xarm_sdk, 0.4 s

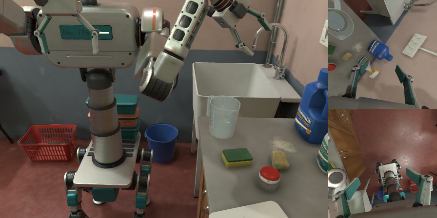R 417 40 395, 0 0 -100, 0 -100 0, 144. L 286 645 410, -17 73 -66, -39 56 73, 92. Camera 1204 361 661, -86 -3 -50, -4 100 0
right.set_servo_cartesian([416.9, 40.3, 395.5, -179.9, 0.0, -0.1])
right.set_gripper_position(849)
left.set_servo_cartesian([285.8, 644.7, 409.6, 132.4, 10.9, -156.7])
left.set_gripper_position(541)

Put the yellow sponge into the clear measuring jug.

right.set_servo_cartesian([417.2, 40.1, 395.5, -179.9, 0.0, -0.1])
right.set_gripper_position(850)
left.set_servo_cartesian([346.3, 665.8, 362.9, 106.0, 14.0, -170.4])
left.set_gripper_position(558)
